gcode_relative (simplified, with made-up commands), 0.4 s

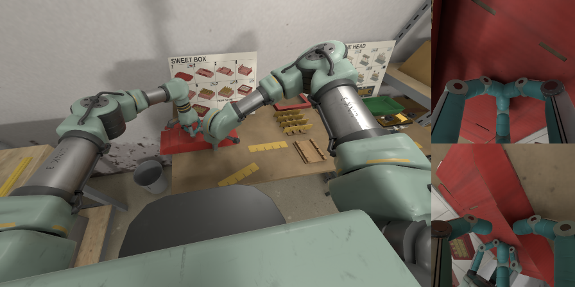R 511 -71 882, 50 1 -87, -44 86 -25, 32, tips 0 -25 132, 20 12 133, -21 12 132. L 578 12 841, -14 -15 -98, 49 85 -20, 0, tips 0 7 130, 6 -2 131, -4 -3 131. Base. Head -10 53. Camera 96 -13 1394, 59 -10 -80, -17 -99 0

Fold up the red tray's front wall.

T1 G91 G1 X-5.8 Y0.8 Z-2.7 A-0.2 B4.6 C0.0 S23.0
T1 M100 (thumb) 0.0 4.2 0.2
T1 M100 (index) -5.2 -3.7 -1.6
T1 M100 (middle) 4.3 -2.8 0.1
T2 G91 G1 X0.1 Y0.3 Z-0.1 A0.0 B0.0 C0.0 S8.7
T2 M100 (thumb) 0.0 4.3 3.8
T2 M100 (index) 4.3 -2.7 6.9
T2 M100 (middle) -4.7 -3.3 6.7
